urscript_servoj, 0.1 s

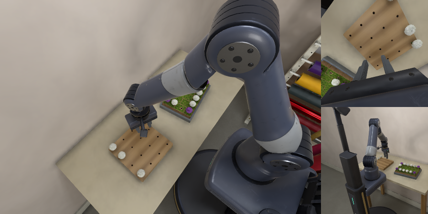R joints -20 43 93 0 43 43, 474 149 113, 0 0 -100, 38 92 0, 41. Torso joints 540. Base. Camera 228 332 770, 33 -40 -86, -78 -63 -1
servoj([-0.3464, 0.7550, 1.6248, -0.0064, 0.7581, 0.7449])
rq_move(161)
set_torso([0.540])
set_base([0.000, 0.000, 0.0000])

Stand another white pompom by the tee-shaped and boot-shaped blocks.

servoj([-0.4716, 0.8059, 1.5215, 0.0021, 0.8081, 0.8638])
set_base([0.000, 0.000, 0.0003])
